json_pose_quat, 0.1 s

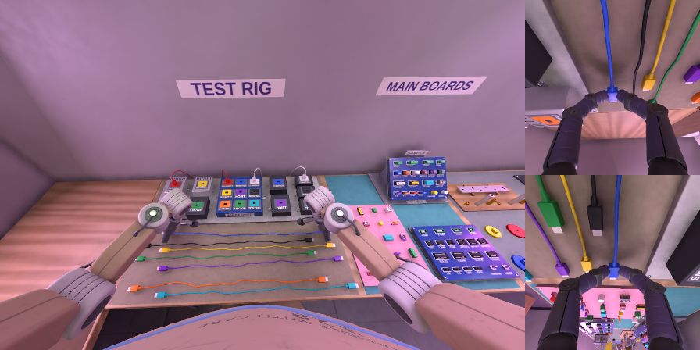R 385 -246 832, 0 -34 -94, 100 2 0, 9, tips 0 -11 145, 0 15 146. L 381 368 832, -1 47 -88, -100 -1 0, 9, tips 0 13 145, 0 -12 146. Base. Head 0 48. Camera 94 1 1490, 67 0 -75, 0 -100 0
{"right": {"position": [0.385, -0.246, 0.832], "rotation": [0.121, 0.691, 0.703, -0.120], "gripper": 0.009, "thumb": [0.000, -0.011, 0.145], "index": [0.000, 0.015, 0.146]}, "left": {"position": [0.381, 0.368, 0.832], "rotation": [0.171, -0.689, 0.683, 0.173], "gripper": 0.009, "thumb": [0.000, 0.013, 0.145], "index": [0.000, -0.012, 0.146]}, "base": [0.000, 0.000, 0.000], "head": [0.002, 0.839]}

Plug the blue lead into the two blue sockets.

{"right": {"position": [0.385, -0.246, 0.836], "rotation": [0.121, 0.691, 0.702, -0.121], "gripper": 0.000, "thumb": [0.000, 0.007, 0.137], "index": [0.000, -0.015, 0.131]}, "left": {"position": [0.381, 0.368, 0.836], "rotation": [0.170, -0.689, 0.683, 0.175], "gripper": 0.000, "thumb": [0.000, -0.006, 0.136], "index": [0.000, 0.017, 0.130]}}
